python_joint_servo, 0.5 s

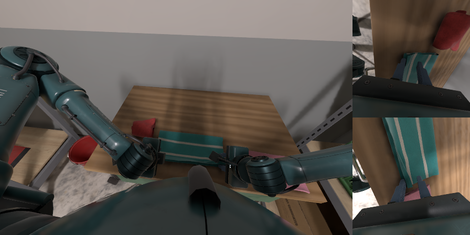R joints 86 45 -124 141 -156 70 22, 344 -126 826, 51 17 -84, 86 0 52, 30. L joints 94 29 -129 141 33 -80 35, 331 118 833, 52 -2 -85, 85 0 52, 30. Torso joints 366. Base. Camera 108 12 1293, 67 10 -73, 15 -99 0
right.servo_j([1.509, 0.783, -2.169, 2.453, -2.725, 1.217, 0.377])
right.gripper.move(0.030)
left.servo_j([1.638, 0.514, -2.254, 2.458, 0.575, -1.403, 0.611])
left.gripper.move(0.030)
torso.move(0.366)
base.move(0.000, 0.000, 0.000)

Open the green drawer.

right.servo_j([1.684, 0.809, -2.085, 2.453, -2.240, 1.167, 0.214])
left.servo_j([1.780, 0.602, -2.142, 2.465, 0.987, -1.285, 0.405])
